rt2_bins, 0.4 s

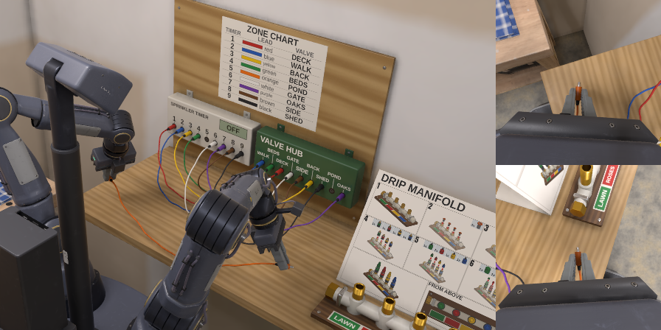R 333 -306 89, 17 -39 -91, -92 -39 0, 11. L 338 281 89, 16 39 -91, 92 -39 0, 11. Base. Camera -671 -812 1026, 73 46 -52, 57 -82 7

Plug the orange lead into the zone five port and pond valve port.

0 188 137 153 128 129 188 255 188 100 153 127 128 68 255 128 128 128
